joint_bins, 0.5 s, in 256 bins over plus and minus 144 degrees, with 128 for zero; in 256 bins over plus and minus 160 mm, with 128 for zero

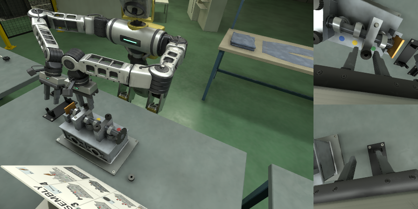R joints 101 57 -110 122 -115 67 70, 457 -220 123, 42 0 -91, 0 -100 0, 49. L joints 92 13 -84 86 -88 96 79, 445 -2 184, 0 -1 -100, 10 -100 1, 36. Torso joints 415. Base. Camera 788 447 681, -68 -27 -68, -44 89 9

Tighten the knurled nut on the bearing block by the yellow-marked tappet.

128 128 128 128 128 128 128 114 128 128 127 128 128 128 181 84 128 128 128 128
